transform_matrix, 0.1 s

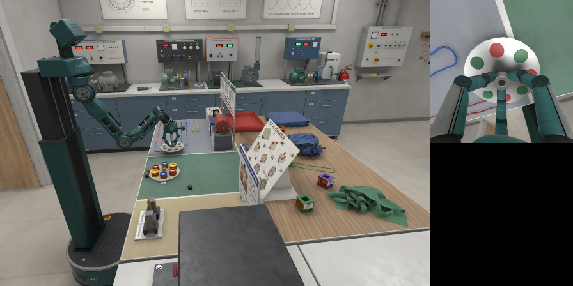R 489 159 58, 0 0 -100, -71 -70 0, 26, tips 0 -20 152, 19 11 152, -18 11 152. Base. Camera 791 -1304 752, -1 91 -42, 100 1 -1
matrix: 0.700 -0.714 0.004 0.489 -0.714 -0.700 -0.002 0.159 0.004 -0.002 -1.000 0.058; gripper: 0.026; thumb: 0.000 -0.020 0.152; index: 0.019 0.011 0.152; middle: -0.018 0.011 0.152
base: 0.000 0.000 0.000

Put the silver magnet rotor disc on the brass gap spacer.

matrix: 0.608 -0.794 0.004 0.489 -0.794 -0.608 -0.003 0.109 0.004 -0.001 -1.000 0.079; gripper: 0.011; thumb: 0.000 0.002 0.141; index: -0.005 -0.004 0.136; middle: 0.006 -0.004 0.136
